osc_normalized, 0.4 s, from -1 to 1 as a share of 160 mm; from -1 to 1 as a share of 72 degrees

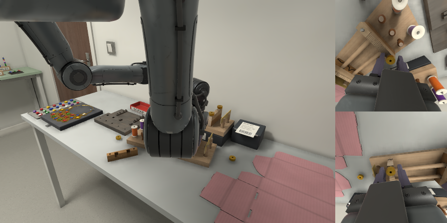R 394 -111 91, 0 0 -100, -26 97 0, 36. L 452 93 91, 0 0 -100, 63 77 0, 36. Base. Camera -168 -400 503, 73 53 -42, 59 -81 1

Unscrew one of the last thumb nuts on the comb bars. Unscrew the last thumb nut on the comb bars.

[0.001, 0.001, -0.003, 0.000, 0.000, 0.000, 1.00, -0.001, 0.000, 0.000, -0.001, -0.006, 0.000, 1.00, 0.000, 0.000, 0.000]
